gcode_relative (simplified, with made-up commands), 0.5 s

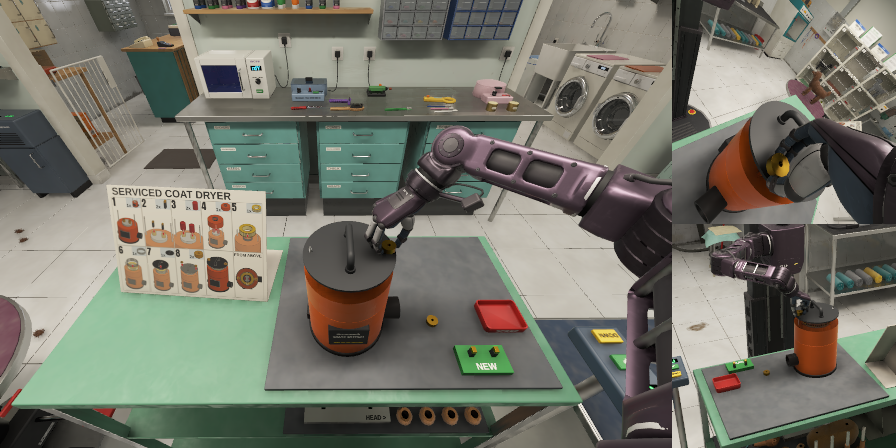R 485 -136 281, 0 0 -100, -18 98 0, 23, tips 13 21 104, 20 58 105, 5 56 105, -8 35 48, -18 34 43. Base. Camera 137 -8 653, 74 -6 -67, -8 -100 0

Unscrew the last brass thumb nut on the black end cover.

G91 G1 X-1.7 Y-0.7 Z0.5 A-0.5 B-0.4 C-51.9 S34.3
M100 (thumb) 0.2 -4.1 0.1
M100 (index) -0.2 3.0 0.0
M100 (middle) -0.1 3.9 -0.1
M100 (ring) 0.1 -0.4 2.8
M100 (little) 0.7 -0.5 4.1
